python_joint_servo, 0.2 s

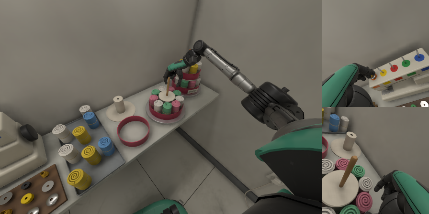R joints 66 48 -44 62 91 -74 -43, 614 -334 126, -7 6 -100, 69 72 0, 31, tips 15 15 124, 15 78 125, 7 43 73, -10 41 65, -22 40 58. L joints 113 105 -71 133 79 -97 54, 352 418 340, 1 0 -100, -86 -51 -1, 96, tips 15 12 123, 21 -106 124, 4 -106 125, -13 -107 122, -28 -104 102. Torso joints 239. Base. Head -24 39. Camera 134 -35 512, 62 -32 -72, -40 -91 5
right.servo_j([1.154, 0.842, -0.767, 1.082, 1.582, -1.294, -0.755])
right.gripper.move(0.031)
right.move_thumb(0.015, 0.015, 0.124)
right.move_index(0.015, 0.078, 0.125)
right.move_middle(0.007, 0.043, 0.073)
right.move_ring(-0.010, 0.041, 0.065)
right.move_little(-0.022, 0.040, 0.058)
left.servo_j([1.978, 1.834, -1.237, 2.326, 1.380, -1.691, 0.938])
left.gripper.move(0.096)
left.move_thumb(0.015, 0.012, 0.123)
left.move_index(0.021, -0.106, 0.124)
left.move_middle(0.004, -0.106, 0.125)
left.move_ring(-0.013, -0.107, 0.122)
left.move_little(-0.028, -0.104, 0.102)
torso.move(0.239)
base.move(0.000, 0.000, 0.000)
head.move(-0.417, 0.681)

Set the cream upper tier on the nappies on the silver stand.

right.servo_j([1.156, 0.840, -0.767, 1.080, 1.582, -1.296, -0.755])
right.move_middle(0.007, 0.043, 0.074)
right.move_ring(-0.010, 0.041, 0.066)
right.move_little(-0.021, 0.039, 0.059)
